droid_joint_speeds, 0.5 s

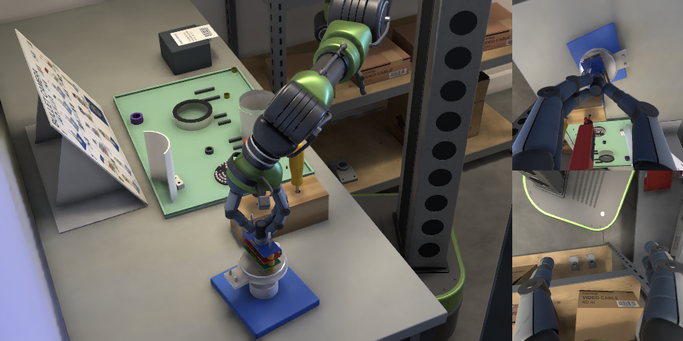R joints 20 -11 38 -22 -58 -30, 116 -245 656, 6 15 -99, 91 40 12, 126, tips 0 -75 146, 12 74 147, -12 74 147. L joints 68 25 73 33 -79 118, 343 731 1040, -3 -1 -100, 99 13 -3, 15, tips 0 17 146, 12 -15 147, -12 -15 147. Torso joints 839. Base. Camera 298 1639 1902, 4 -77 -63, -100 -1 -4

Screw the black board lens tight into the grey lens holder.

[-0.01, 0.00, 0.00, 0.01, 0.00, 0.01, 0.00, 0.000, 0.000, 0.000, 0.000, 0.000, 0.000, 0.000, 0.000, 0.000, -0.11, -0.10, 0.15, -0.66, 0.38, 1.23, 0.93, 0.000, -0.010, -0.001, 0.000, 0.013, -0.003, 0.000, 0.009, 0.000, 0.000, 0.000, 0.000, 0.000]
